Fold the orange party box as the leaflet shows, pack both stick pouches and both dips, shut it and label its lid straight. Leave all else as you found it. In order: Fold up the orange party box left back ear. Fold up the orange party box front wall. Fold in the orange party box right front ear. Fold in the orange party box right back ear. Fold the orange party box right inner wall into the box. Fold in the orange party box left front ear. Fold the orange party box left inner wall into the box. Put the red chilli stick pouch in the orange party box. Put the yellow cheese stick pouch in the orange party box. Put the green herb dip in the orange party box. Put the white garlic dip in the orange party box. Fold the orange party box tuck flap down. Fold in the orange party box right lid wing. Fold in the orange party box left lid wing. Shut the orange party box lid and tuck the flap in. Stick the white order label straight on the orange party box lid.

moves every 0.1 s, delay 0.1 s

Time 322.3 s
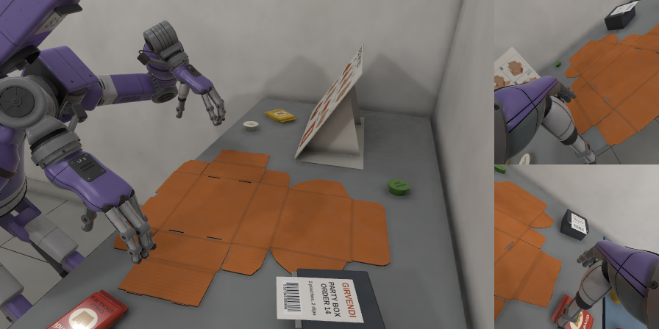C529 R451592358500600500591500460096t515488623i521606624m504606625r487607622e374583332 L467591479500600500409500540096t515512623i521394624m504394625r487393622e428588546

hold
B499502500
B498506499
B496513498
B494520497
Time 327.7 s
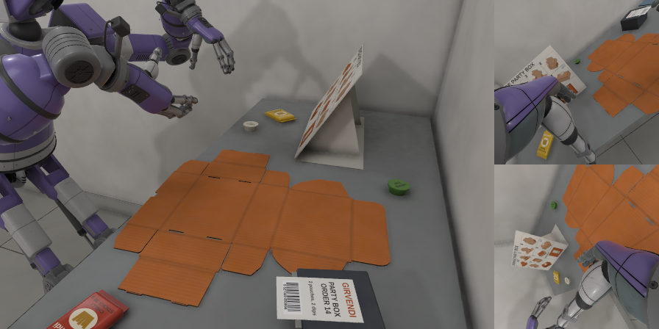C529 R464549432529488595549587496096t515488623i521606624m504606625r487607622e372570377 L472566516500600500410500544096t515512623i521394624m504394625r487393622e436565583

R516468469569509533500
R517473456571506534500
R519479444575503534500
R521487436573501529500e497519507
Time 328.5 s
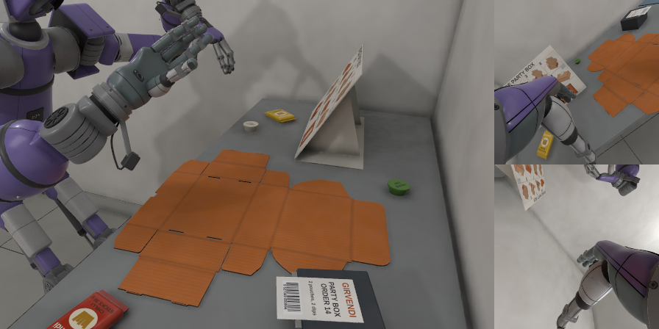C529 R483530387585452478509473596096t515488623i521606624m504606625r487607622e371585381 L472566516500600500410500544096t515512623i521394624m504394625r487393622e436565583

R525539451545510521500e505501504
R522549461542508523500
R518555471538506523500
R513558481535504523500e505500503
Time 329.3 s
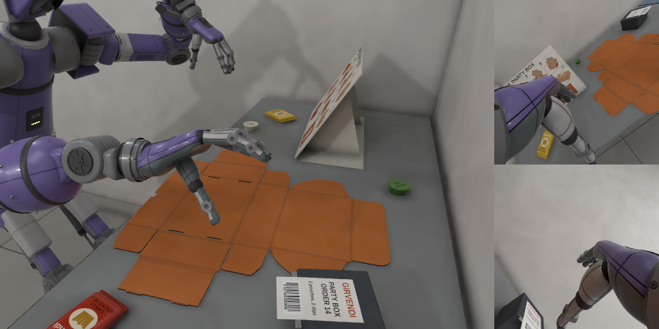C529 R497577361573559466565426513096t515488623i521606624m504606625r487607622e375585384 L472566516500600500410500544096t515512623i521394624m504394625r487393622e436565583

R496536513520498516500
R495528513516498513500
R495523512514498512500
R496516510510498509500
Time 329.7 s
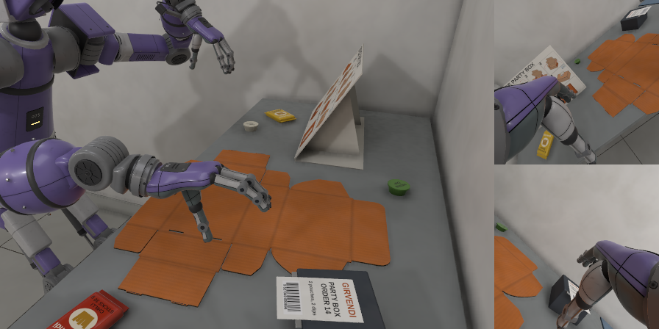C529 R495591366560578485579439497096t515488623i521606624m504606625r487607622e376585385 L472566516500600500410500544096t515512623i521394624m504394625r487393622e436565583

R497510507506498506500
R499505504503499503500
R500501501
hold
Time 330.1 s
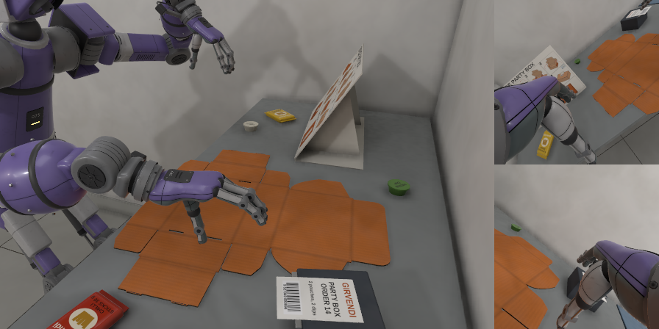C529 R494596370553585495585447493096t515488623i521606624m504606625r487607622e377584385 L472566516500600500410500544096t515512623i521394624m504394625r487393622e436565583

hold
R500503499t500504501i500496501m500495500r500496500 L513509486498500496500t500496501i500504501m500504500r500505500e502499497
R501506499t500510501i500490501m500490500r500490500 L526517472496500492500t500490501i500510501m500510500r500510500e506506492
R501509498t500511501i500488501m500488500r500488500 L531521465495500491500t500489501i500512501m500512500r500512500
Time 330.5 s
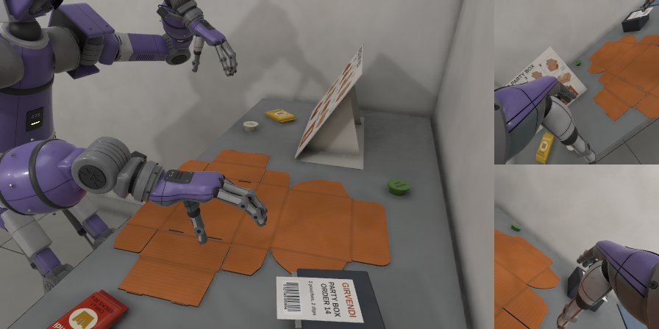C529 R494597370553585495585447493096t515490624i521603625m504604625r488605622e377584385 L476569512504600498410504543096t515510624i521397625m504396625r488396622e436565583

R501508498t500512500i500488500m500488500r500488500 L531521465495500490500t500488500i500512500m500512500r500512500
R501508498t500512500i500489500m500488500r500488500 L531521465495500489500t500488500i500511500m500512500r500512500
R501508499t500512500i500489500m500488500r500488500 L531521465495499489500t500488500i500511500m500512500r500512500e509527474
R501508499t500513500i500488500m500488500r500488500 L530521466495499489500t500487500i500512500m500512500r500512500
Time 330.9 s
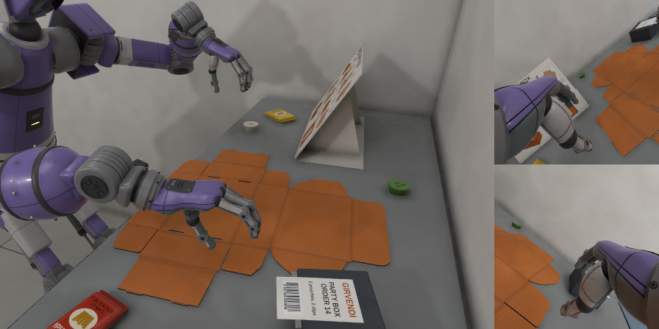C529 R494601369553585495585447493065t515507624i521586626m504587625r488587622e377586386 L491578495519598491412521542064t515493624i521414626m504413625r488413622e441576572

R501507499t500505500i500498500m500499500r500494500 L530522466495500489500t500498500i500500499m499500500r500505500
R501507498t501518498i500491499m500496499r500495500 L531522465495500489500t500488499i500505499m500502499r500505500
R501507498t500501500i500497500m500496500r500497500 L531521465495500489500t499500500i500502500m500502500r500502500
R501508498t500502500i500496500m500495500r500497500 L531522464495500489500t500497500i500505500m500505500r500504500
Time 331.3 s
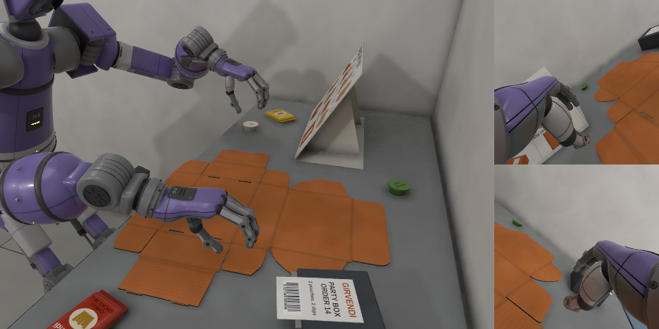C529 R495603368553585495585447493046t516519624i521578625m504582625r488580622e377586386 L503586483532594485415535540051t515484624i521419625m504417625r488420622e443583564

R501508499t499498500m500499500r500498500 L530522466495499489500t500500501i500503500m500505500
R501508499501500499500t501516498i500491499m500498500 L530526469495499490500t501494500i500503500m500501500
R502508499t500499500i500499500 L528531474496500491500t502477496i500512499m500505499
R501508498500500500500i500501500 L521540485497500494500t500496499i500502500m500501500e493517487
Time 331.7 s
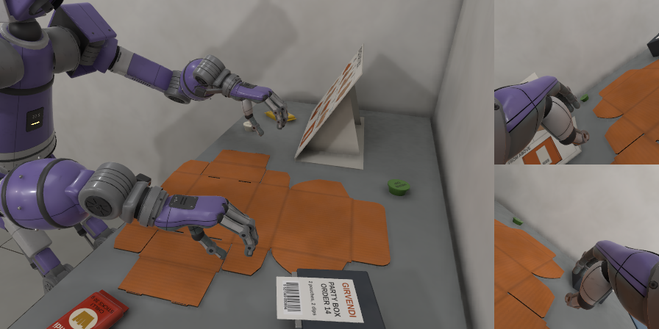C529 R495607368553585496584447493036t516525623i521573625m504578625r488577622e378587387 L517596469544587479421549537043t515481625i521424625m504422625r488423622e443592552

R501507499t499491501 L514543496t499505500i500498500m500501500
L507529501i500494501
R500502500 L502512501
hold
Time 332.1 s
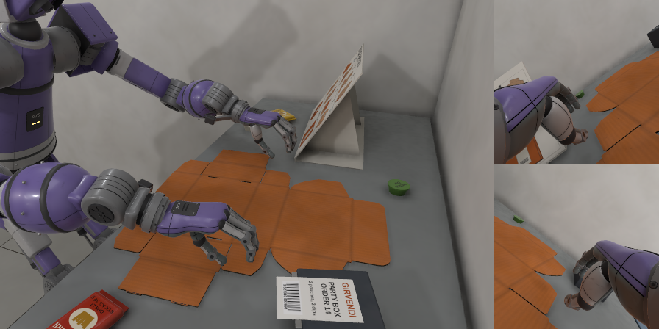C529 R496609368553585496584447493044t515518624i521576625m504576625r488577622e378588388 L522609466547585478423552536042t515481624i521424625m504423625r488423622e441598548

L500500500
R500501500 L501501500
R502509500 L502509501
R503517501 L503517501
R503518501 L503518501
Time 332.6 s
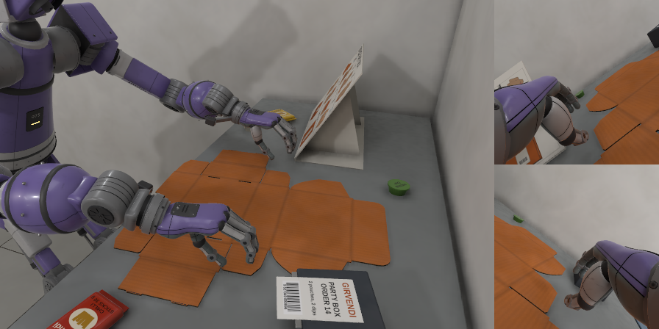C529 R496612367553585496584447493044t515518624i521576625m504576625r488577622e379589389 L522612467547585478423552536044t514482624i521424626m504423625r488423622e440599548

R502513501 L501513500
R500510500 L500510500
R500509500 L500509500
R500506500 L500506500
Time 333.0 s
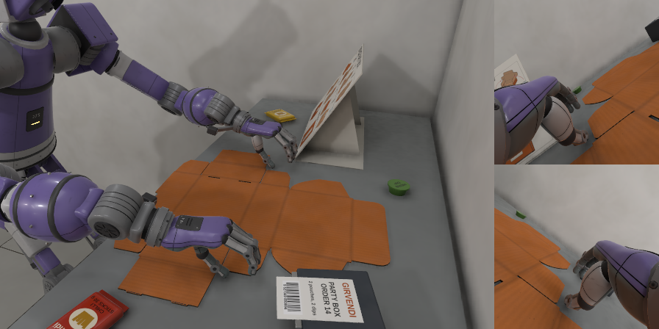C529 R497617368553585496584447493044t515518624i521576625m504576625r488577622e380590390 L523617467547585478423552536043t514482624i521424626m504423625r488423622e438601548

hold
Rt500497500 Lt501504501
hold
R500504501t501496501 Lt501505501
R498504504t501495501 L498504498t501506501
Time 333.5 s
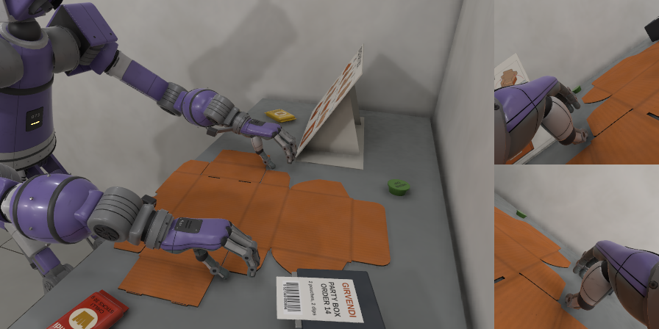C529 R496617368553585495584447493041t514520624i521576625m504576625r488577622e379590390 L523618467548585478423553536041t515480624i521424626m504423625r488423622e438601548

R493504508 L493504497
R484504510500501500500t501493501 L488504497500501500500t502508501
R475503509500503500500t501492501 L484504498500503500500
R471503507501504501500t501491501 L480503500500504500500t502510501
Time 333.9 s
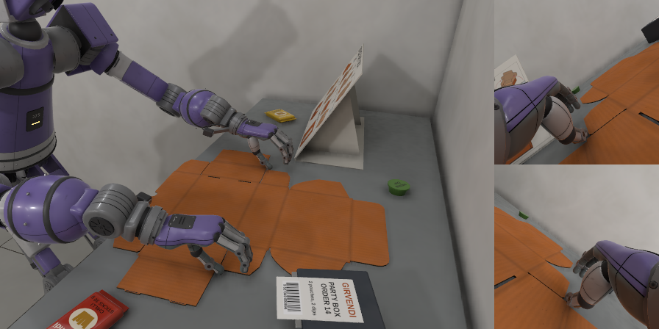C529 R490617371553584494584446491040t515521624i521576625m504576625r488577622e372595388 L518618466547585477424553537040t515478624i521424626m504423625r488423622e437602549

R470503506501504501500t501490501 L478503501500505500500t502511501
R469503506500504500500e468515496 L478503502501506500500t501511501e495498517
R470503506500504500500t500489501 L481502502501506501500t501511501e497496516
R477500503500504501500 L490496502t500511501e500495510
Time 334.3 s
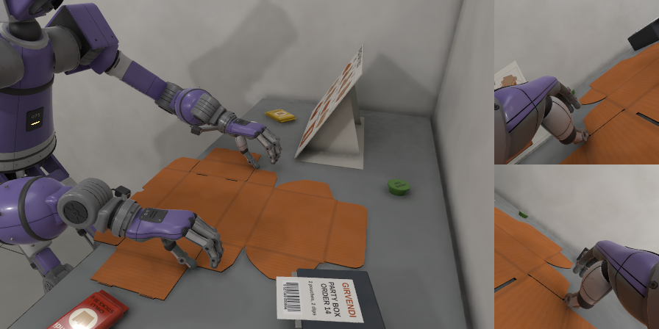C529 R479617373553584492583446487042t516520624i521576625m504576625r488577622e362600387 L511617466546585474427553542042t516480624i521424626m504423625r488423622e435602554

R484495501t499489500 L499488501t500511500e504493504
R485481503 L501475500e508489502
R480465506 L499465499t499497500e511486501
R477457509t500504500 L497462500t499493500e511485500
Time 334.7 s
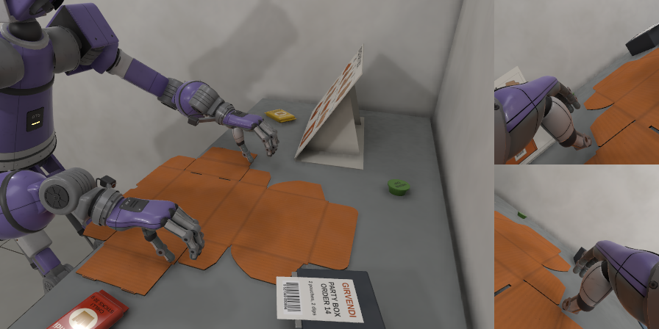C529 R470609375552585490583447484052t515509625i521576625m504576625r488577622e353601385 L509608467545585473427552544052t516491625i521424626m504423625r488423622e438598557

R477458510t500507500 L498463500t499492500e511486499
R485473507t500508500 L499476500e507491499
Le502497500
hold
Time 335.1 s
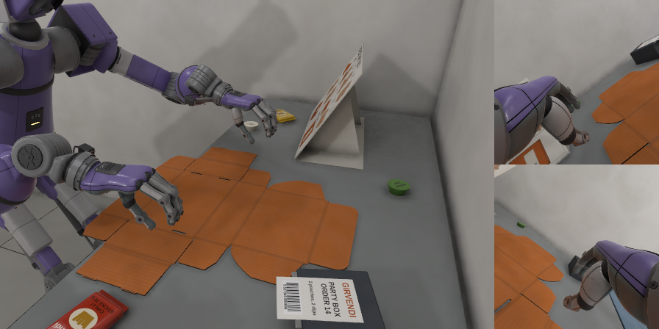C529 R464598378552585490583447484046t515516625i521576625m504576625r488577622e349598382 L508598467545585473427552544045t515484625i521424626m504423625r488423622e440594556

R501500500
hold
hold
B496499500
B484497500
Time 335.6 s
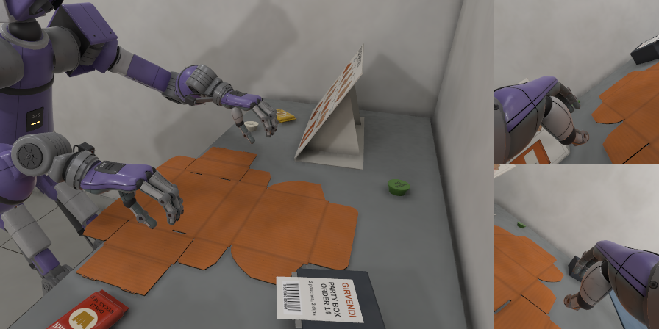C529 R464598378552585490583447484044t515517625i521576625m504576625r488577622e349598381 L509598467545585473427552544045t515483625i521424626m504423625r488423622e440594556

B469495500
B459494501
B460494501
B472495500
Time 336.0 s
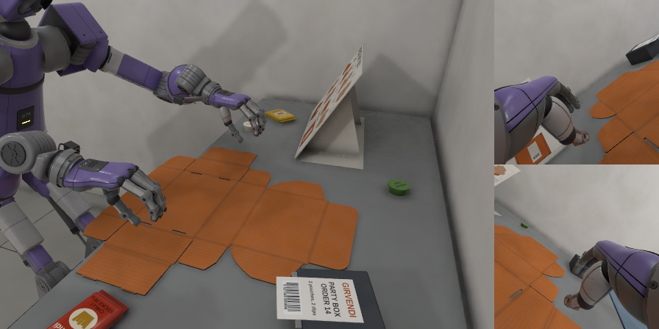C529 R454598381552585490583447484044t515517625i521576625m504576625r488577622e339598385 L498598470545585473427552544045t515483625i521424626m504423625r488423622e430594560

hold
hold
hold
hold
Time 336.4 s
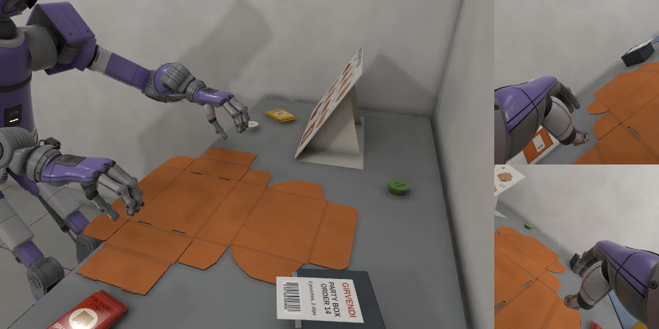C529 R447598383552585490583447484044t515517625i521576625m504576625r488577622e332598387 L491598472545585473427552544045t515483625i521424626m504423625r488423622e423594562

hold
hold
hold
hold
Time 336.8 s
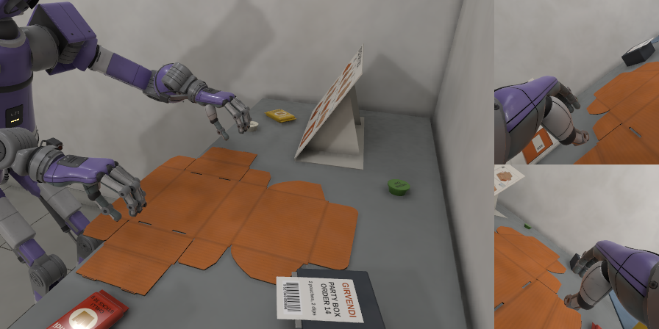C529 R447598383552585490583447484044t515517625i521576625m504576625r488577622e332598387 L491598472545585473427552544045t515483625i521424626m504423625r488423622e423594562

hold
hold
L500501501501501500500
L500504503503503501500
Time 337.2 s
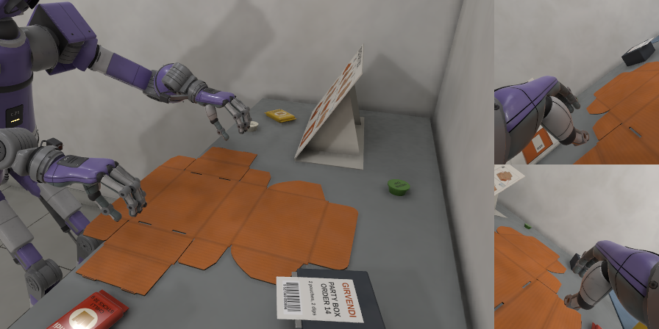C529 R447598383552585490583447484044t515517625i521576625m504576625r488577622e332598387 L491598472545585473427552544045t515483625i521424626m504423625r488423622e423594562

L500506506506506503500e500497504
L499508508508508504500e500496506
L499509511509511504500e500494509
L498508512509514504500e500491511
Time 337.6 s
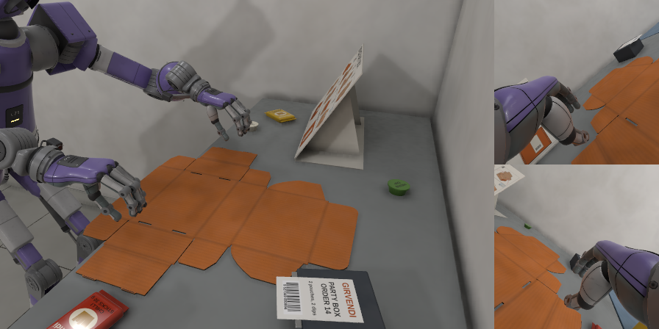C529 R447598383552585490583447484044t515517625i521576625m504576625r488577622e332598387 L490601475539589477430545555045t515483625i521424626m504423625r488423622e423592564

L497504513508517503500e500490513
L496500514507519502500e500489514
L496496515505520501500e499488514
L497490515502520500500e499487514
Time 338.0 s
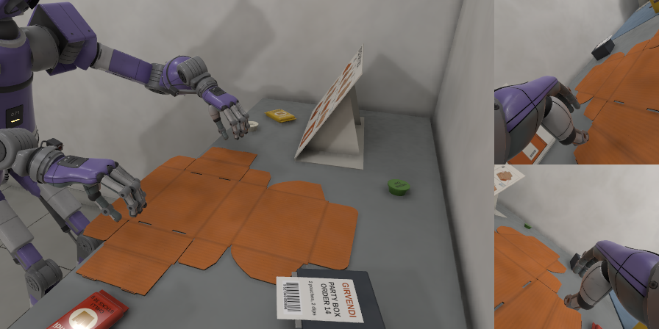C529 R447598383552585490583447484044t515517625i521576625m504576625r488577622e332598387 L489603480530593479445535576045t515483625i521424626m504423625r488423622e423587570

L497486514499519498500
L498482513497517496500
L499478512495515494500e498489512
L500477510494514494500e498489511
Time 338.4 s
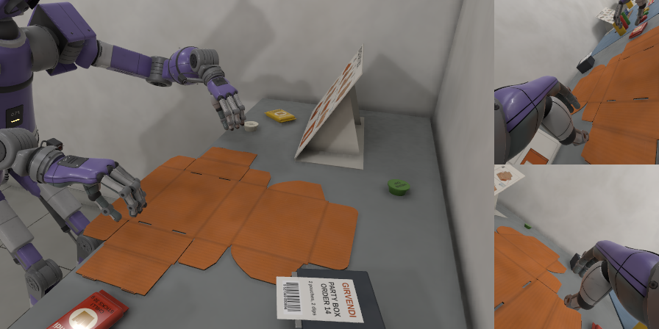C529 R447598383552585490583447484044t515517625i521576625m504576625r488577622e332598387 L488597485527592471466537586045t515483625i521424626m504423625r488423622e422583574

L501478509493511494500e498491509
L502480508494508494500e498493507
L502486506496505495500e498495505
L501491504497503497500e499497503
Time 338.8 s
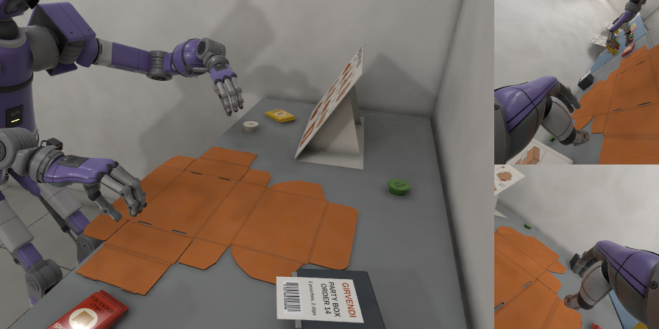C529 R447598383552585490583447484044t515517625i521576625m504576625r488577622e332598386 L488588489530586459484547587045t515483625i521424626m504423625r488423622e421579579

L500496502e499499502
hold
hold
hold
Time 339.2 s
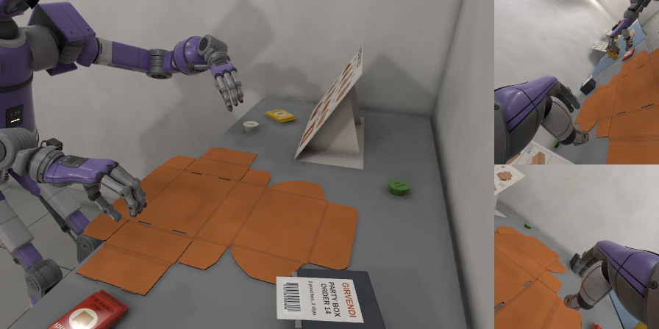C529 R447598383552585490583447484044t515517625i521576625m504576625r488577622e332598387 L488585490531584456488550586045t515483625i521424626m504423625r488423622e421579580

hold
R500502503499500501500
R500507510498500502500e502500500
R501514519497501504500e503500500
R500519526495501506500e504500501
R498522533494501506500e505500502
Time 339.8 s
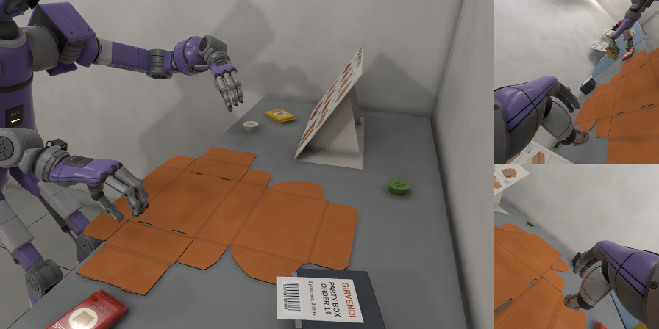C529 R447602388548587487585450485044t515517625i521576625m504576625r488577622e333598387 L488585490531584456488550586045t515483625i521424626m504423625r488423622e421579579

R495523539492502505500e505500502
R492523544491503503500e506501502
R489520545492503499500e506501502
R486515547493503496500e506501501
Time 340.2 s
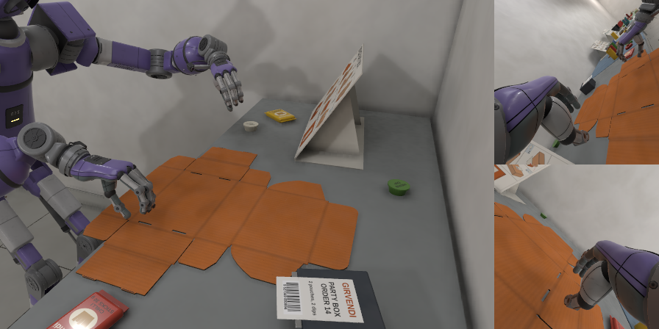C529 R445611403543587477588454488044t515517625i521576625m504576625r488577622e335598388 L488585490531584456488550586045t515483625i521424626m504423625r488423622e421578579

R482510549495502492500e506500502
R479504547497501489500e505500501
R476500545500500487500e505500501
R474496542502499486500e504500501
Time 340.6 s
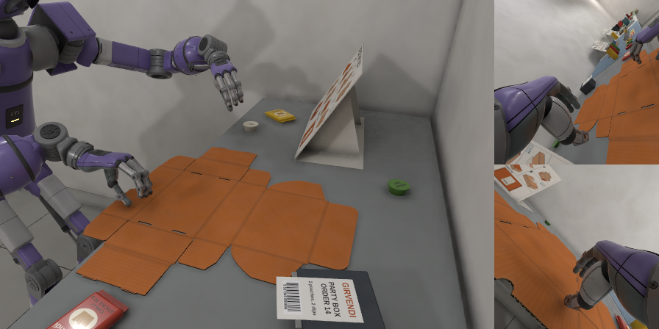C529 R437615423551580468582443489044t515517625i521576625m504576625r488577622e337599389 L488585490531584456488550586045t515483625i521424626m504423625r488423622e421579579

R474492539505498486500e504500501
R475491532506497488500e503500501
R478491526507497489500e502500500
R483492518506498491500e502499500
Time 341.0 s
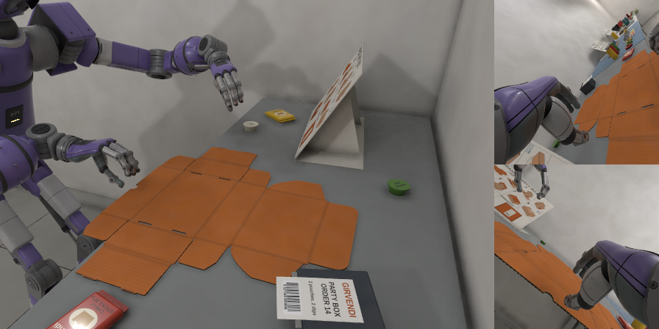C529 R426611441569568476567427487044t515517625i521576625m504576625r488577622e339599389 L488585490531584456488550586045t515483625i521424626m504423625r488423622e421579579

R489495512504499495500e502499499
R494497506502499498500
hold
hold
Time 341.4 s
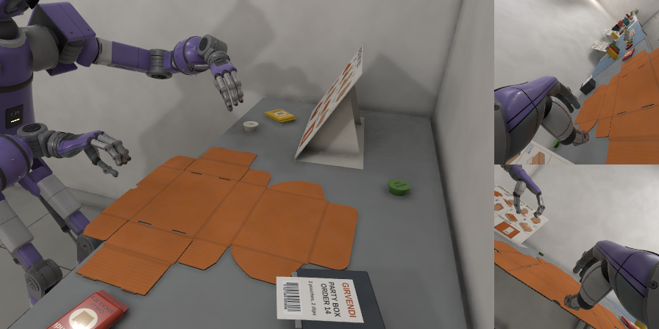C529 R422609445574564480562424484044t515517625i521576625m504576625r488577622e340599389 L488585490531584456488550586045t515483625i521424626m504423625r488423622e421579579

hold
hold
R501510499499500496500 L503505497
R502519499498500492500 L507510494
R502524499498500491500 L508512492500501500500
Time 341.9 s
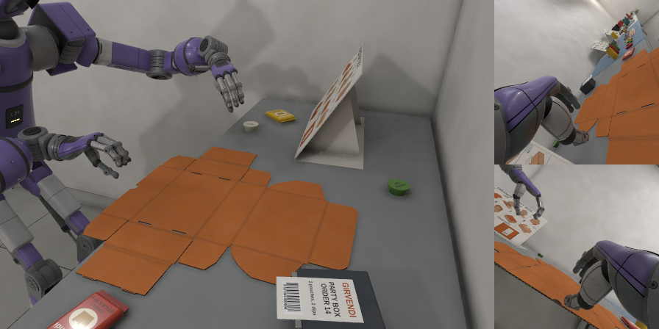C529 R422611445576561480559421484044t515517625i521576625m504576625r488577622e339599389 L489587489531584456488550586045t515483625i521424626m504423625r488423622e421579579

R501523500498500491500e495509506 L508512493
R501523499497500491500 L508512493
R501522499497500491500 L507511493
R501513500 L505507496
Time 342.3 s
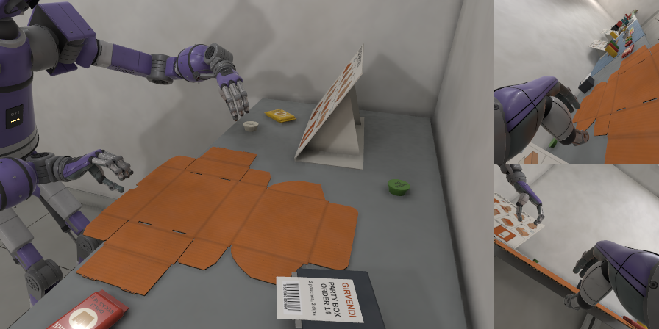C529 R423622444585548477546412488044t515517625i521576625m504576625r488577622e335605393 L493592486530584455489550586045t515483625i521424626m504423625r488423622e423583573

R500504501
R500500500500500500500
hold
R501501499t500503500i500497500m500498500r500497500
R507502497500500498500t500505500i500495500m500495500r500495500
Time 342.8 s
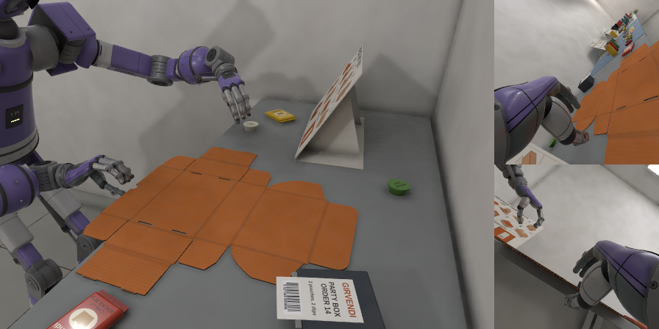C529 R423623445585547477545412488044t515517625i521576625m504576625r488577622e335605393 L494593485531584455488550586045t515483625i521424626m504423625r488423622e424583573

R513502495499500496500r500495500
R516502494499500497500t500505500i500495500m500495500r500495500 L500500500
R517501493499500498500t500505500i500495500m500495500r500495500e510497501
R517501493500500498500t500505500i500495500m500495500r500495500e511497501
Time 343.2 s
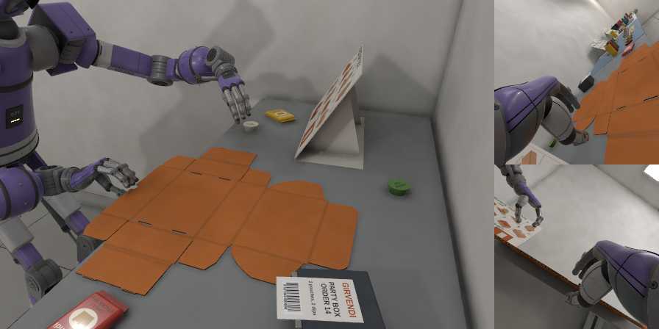C529 R428623443587543477542410489034t515522625i521571625m504571625r488572622e337606394 L494593485531584455488550586045t515483625i521424626m504423625r488423622e424583573

R515502494500500498500t500505500i500495500m500495500r500495500
R509501496t500505500i500495500m500495500r500495500
R503500499500500499500t500505500i500495500m500495500r500495500
Rt500505500i500495500m500495500r500495500
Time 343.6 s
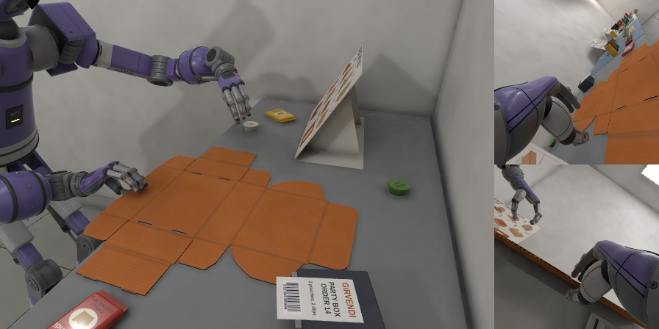C529 R434624440588541477540409489022t515528625i521565625m504565625r488566622e340605394 L494593485531584455488550586045t515483625i521424626m504423625r488423622e424583573

Rt499505500i500495500m500495500r500495500
Rt499505500i500495500m500495500r500495500
Rt500505500i500495500m500495500r500495500
Rt500506500i500495500m500495500r500495500
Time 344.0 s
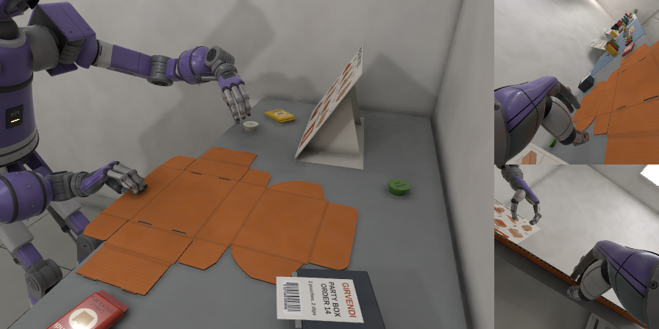C529 R434624440588540477539409489010t515534625i521559625m504559625r488560622e340605395 L494593485531584455488550586045t515483625i521424626m504423625r488423622e424583573

Rt500506500i500499500m500499500r500495500
Rt500506500m500501500r500495500
Rt501513495i499492497m500496498r500496499
Rt503525488i499483493m500491495r501495498
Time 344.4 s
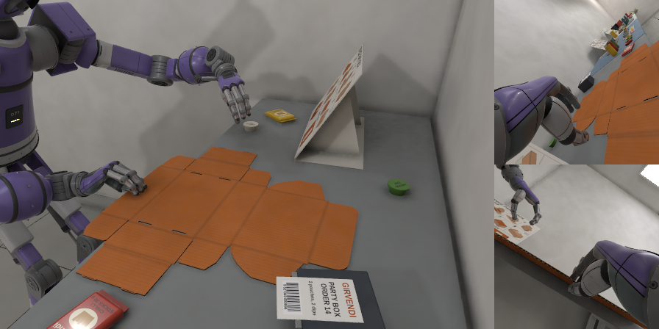C529 R434624440588540477539408489005t515538625i521557626m504558626r487555622e340605395 L493593485531584455488550586045t515483625i521424626m504423625r488423622e424583573

Rt504533482i499477490m501487494r501492497
Rt504531483r501493497
Rt504530484
R500502500t504530484m500489495r501493497
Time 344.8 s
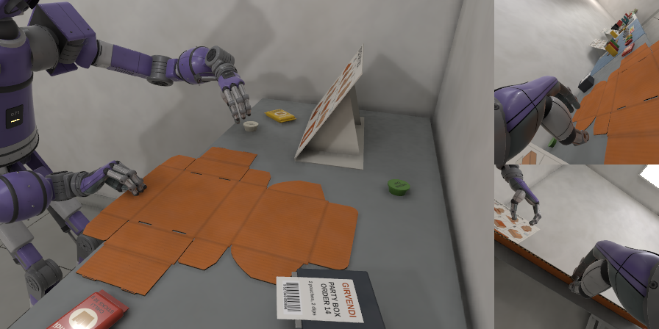C529 R434623440589540476538408490000t515541624i519555625m505556625r487554622e340605395 L493593485531584455488550586045t515483625i521424626m504423625r488423622e424583573

R499501500 L501501499
R495495502 L505507495497501501500
R491489503 L510514491495503501500
R490485504 L513518489494503502500
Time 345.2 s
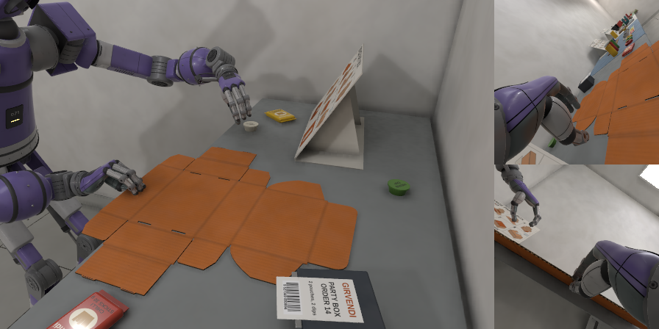C529 R432622441589540477539408490000t515541624i519554625m504554625r487553622e339605394 L495595484529583453489552585045t515483625i521424626m504423625r488423622e424585569

R490483504 L514519488494503502500
R490482504e499495495 L514518489494503502500
R491481503500500501500 L513518489494503501500
R493480502 L512518489495503501500
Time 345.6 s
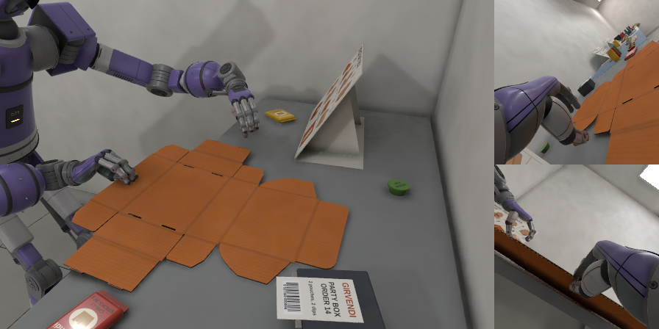C529 R429616443588541477539409490000t515541624i518554625m504554625r487553622e338603392 L500601479525580445491558581045t515483625i521424626m504423625r488423622e426589561

R495480502501501501500 L510519489495503501500
R495480502501501501500 L505519490497503501500
R495480503501500501500 L501519492499503501500
R495480502501500501500e503493496 L499517494500502500500
